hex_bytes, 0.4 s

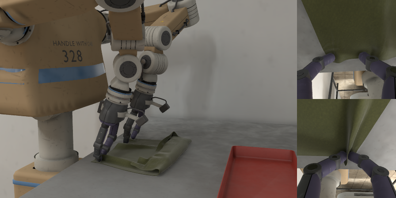R -119 269 866, -29 95 11, -33 0 -94, 0, tips 0 -7 147, 0 9 147. L -55 269 1048, -29 95 11, -33 0 -94, 40, tips 0 29 146, 0 -28 147. Base. Camera 286, 0 15 99, 100 0 0

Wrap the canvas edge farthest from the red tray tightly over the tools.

800800800800800800FF48008008008008008007D280178B800800800A158007E3801800823803800800800
